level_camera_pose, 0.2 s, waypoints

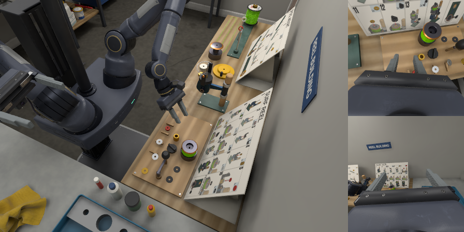R -297 389 336, 95 7 -29, -29 2 -96, 110. L 44 721 556, 46 80 -38, -64 0 -77, 40. Base. Camera 802, 1 79 61, 100 -2 0
R426597334595507471471502404110 L511680389546580462436500423040 B500500500

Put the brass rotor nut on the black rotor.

L511686386546580461435500424040 B500499500
